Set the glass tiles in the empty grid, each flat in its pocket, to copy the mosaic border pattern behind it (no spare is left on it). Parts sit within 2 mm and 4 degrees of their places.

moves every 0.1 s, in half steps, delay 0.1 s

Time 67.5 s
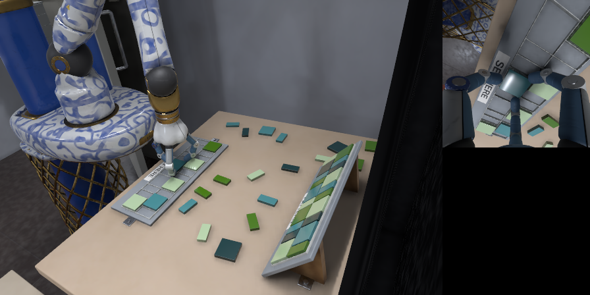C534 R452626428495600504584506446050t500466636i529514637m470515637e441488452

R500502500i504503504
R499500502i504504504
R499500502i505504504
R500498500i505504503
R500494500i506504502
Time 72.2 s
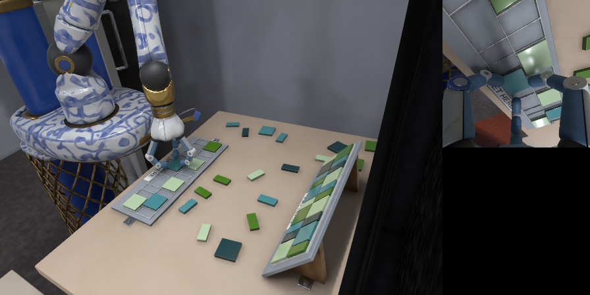C534 R452625429501600492503492400043t500470632i525515632m474515632e440487461

R501490503
R499492502
R500496500
hold
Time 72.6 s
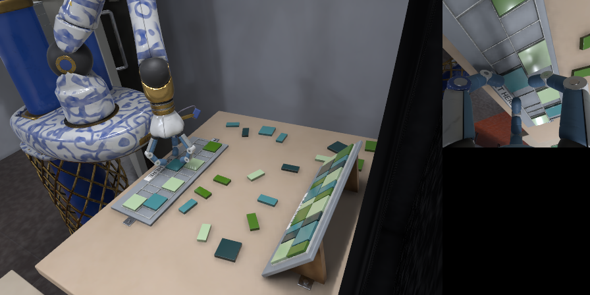C534 R452623429501600492503492400043t500470632i525515632m474515632e439486464

hold
hold
R503492495501496498500t500496503i505503504m495502504
R509484484501492498500t500494505i506503506m494503505
R515480464502486501500
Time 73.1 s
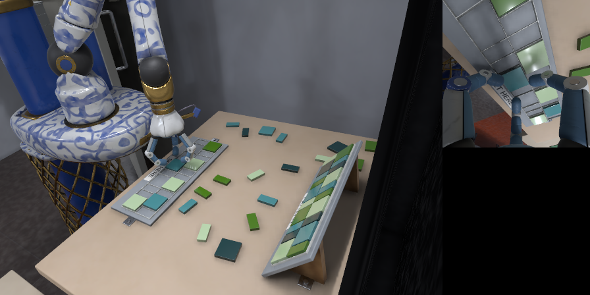C534 R452622428502600492505492400048t500468634i528516634m472516635e438485463

R525482447502478504500
R536484423502466504500
R546486405503458502500
R551490392503454502500e534530443
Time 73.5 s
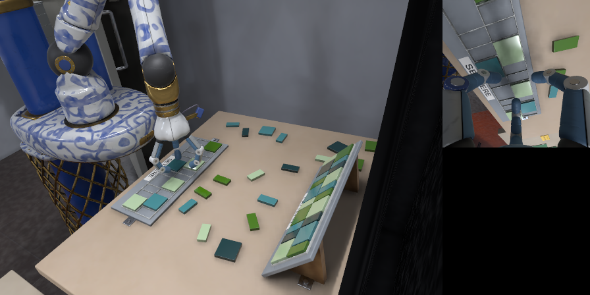C534 R458618415501600494525494403056t500465637i531518638m468518637e440486461

R554494387503450502500e538538438
R555498385502448501500t500499501
R555500382502448501500
R555504382503448499500
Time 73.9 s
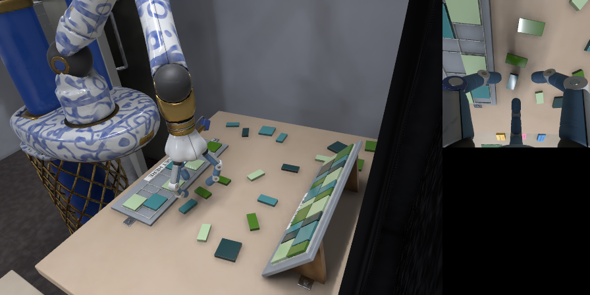C534 R470617390501600497559497419056t500464638i531518638m468518637e447494447

R555508385503450499500
R552512393503452499500
R547516404503458499500
R538518424501466498500e509560441
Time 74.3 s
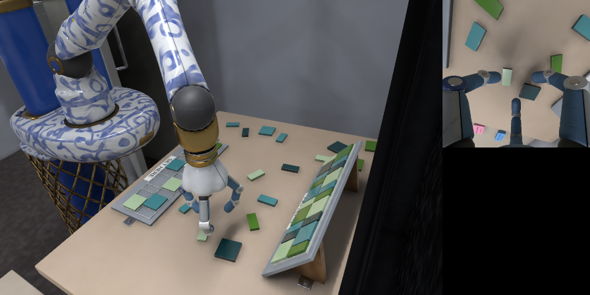C534 R480618366500600500584500446057t500464638i531518638m468518637e451507429

R530520443499474497500e506552456
R521520463499482497500e504538469
R512518479499490497500
R506512492
